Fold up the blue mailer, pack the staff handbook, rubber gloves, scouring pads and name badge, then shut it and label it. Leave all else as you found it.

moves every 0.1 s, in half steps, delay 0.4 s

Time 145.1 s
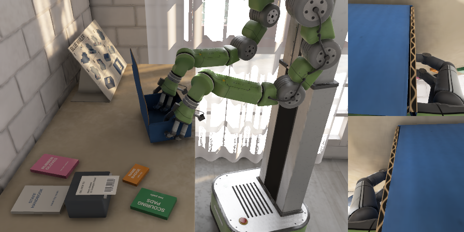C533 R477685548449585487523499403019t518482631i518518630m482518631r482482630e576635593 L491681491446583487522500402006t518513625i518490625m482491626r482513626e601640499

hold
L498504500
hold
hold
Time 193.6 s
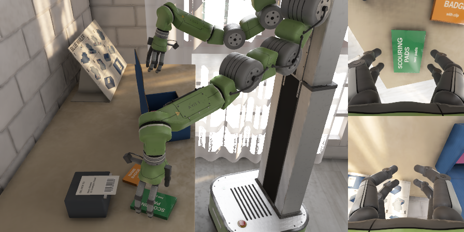C533 R473653586470595492524500403033t518475646i518525646m482525647r482476647e565620591 L482677411493600503535500593106t519561647i518439646m482439647r482561646e547599455

hold
hold
L501498504
hold
hold
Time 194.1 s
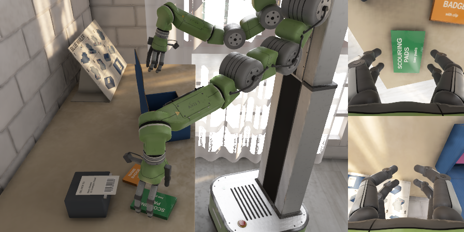C533 R473653586470595492524500403033t518475646i518525646m482525647r482476647e565620591 L482677411493600503536500593106t519561647i518439646m482439647r482561646e547599455

hold
L505518503t500495500i500506500m500505500r500494500
L507536506498502500500t500489500i500512500m500510500r500488500
L505536505t500489500i500513500m500511500r500488500
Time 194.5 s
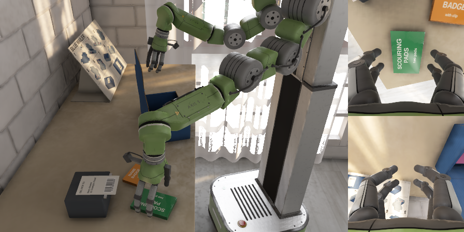C533 R473653586470595492524500403033t518475646i518525646m482525647r482476647e565620591 L481677412493600503536500593106t519561647i518439646m482439647r482561646e547599455

L501522502500500502500i500513500m500511500r500488500
L501510502t500496500i500506500m500511500r500495500
Lt500496500i500505500m500504500r500495500
L503500503t500494500i500500501m500505500r500500501
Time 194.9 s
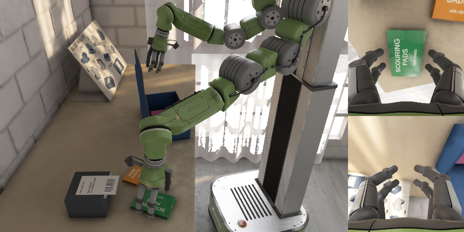C533 R473653586470595492524500403033t518475646i518525646m482525647r482476647e565620591 L482683412493600503537500593086t519551647i518449646m482447647r482551646e547601455

Lt500502500i500506500m500505500r500494500
Lt500497500i500515499m500514499r500486499
Lt500491499i500523497m500522497r500478497
Lt500488499m500522497r500477497
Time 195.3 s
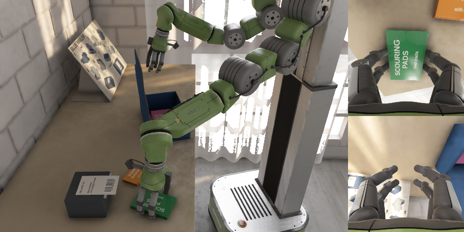C533 R473653586470595492524500403033t518475646i518525646m482525647r482476647e565620591 L482684412492600503537500593078t519547647i518454647m482454647r482547647e547602455

Lm500520498
L502492500r500477498
L503478503
L505434505
L509394513500502500500
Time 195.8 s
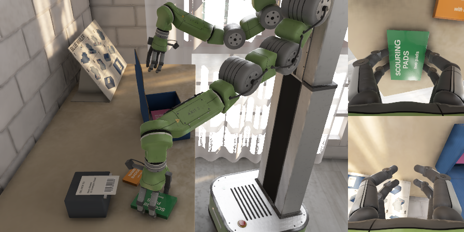C533 R473653586470595492524500403033t518475646i518525646m482525647r482476647e565620591 L482684412493600503537500593074t519547647i518457646m482457646r482546646e547602455

L517376529500508500500
L527386548500516500500
L542414572500524498500
L555446592500530498500
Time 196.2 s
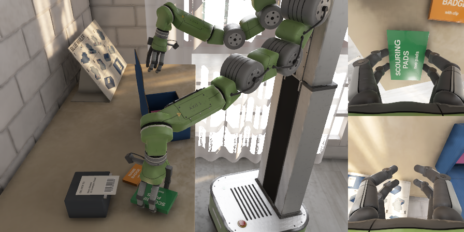C533 R473653585470595492524500403033t518475646i518525646m482525647r482476647e565620591 L483669414492600503538501593074t519547647i518457646m482457646r482546646e549598457

L562474606501534496500
L565490611503534497500
L565498611503534497500
L564500613503534497500
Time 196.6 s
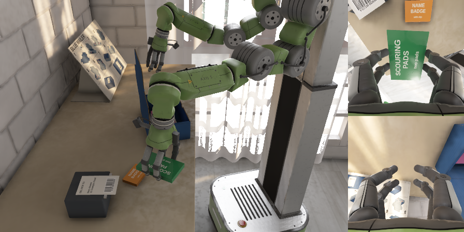C533 R473653586470595492524500403033t518475646i518525646m482525647r482476647e565620591 L492654430492600503554502584074t519547647i518457646m482457646r482546646e560595468

L555502617502536499500
L542502620502536499500
L514502623503534497500
L485500624503534497500
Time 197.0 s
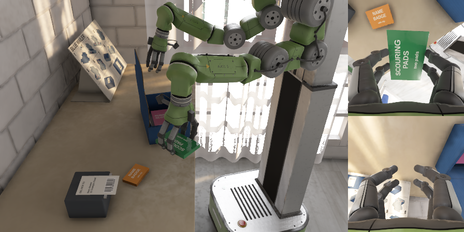C533 R473653586470595492524500403033t518475646i518525646m482525647r482476647e564620591 L505653454493600504573502569074t519547647i518457646m482457646r482546646e576604482

L467500624502534499500
L459500622502534499500
L457500621502534499500
L457500623502534500500
